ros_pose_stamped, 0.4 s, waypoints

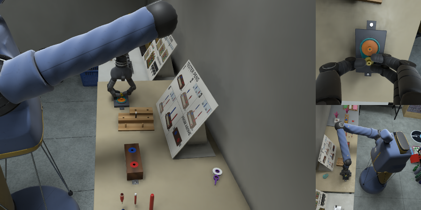R 575 158 28, -1 0 -100, -98 20 1, 10, tips 0 -18 158, 15 15 160, -15 16 160. Base. Camera 254 -1064 797, 34 77 -55, 93 -36 7
pose: {position: {x: 0.5745, y: 0.1583, z: 0.0281}, orientation: {x: 0.631, y: -0.776, z: -0.002, w: 0.003}}
gripper: {position: 0.0103}
thumb: {thumb_x: 0.0000, thumb_y: -0.0176, thumb_z: 0.1582}
index: {index_x: 0.0152, index_y: 0.0147, index_z: 0.1600}
middle: {middle_x: -0.0152, middle_y: 0.0158, middle_z: 0.1599}
base: {forward: 0.0000, left: 0.0000, turn_left: 0.000}

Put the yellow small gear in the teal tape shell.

pose: {position: {x: 0.5750, y: 0.1584, z: 0.0237}, orientation: {x: 0.631, y: -0.776, z: -0.002, w: 0.003}}
gripper: {position: 0.0000}
thumb: {thumb_x: 0.0000, thumb_y: -0.0135, thumb_z: 0.1557}
index: {index_x: 0.0152, index_y: 0.0109, index_z: 0.1583}
middle: {middle_x: -0.0152, middle_y: 0.0120, middle_z: 0.1582}
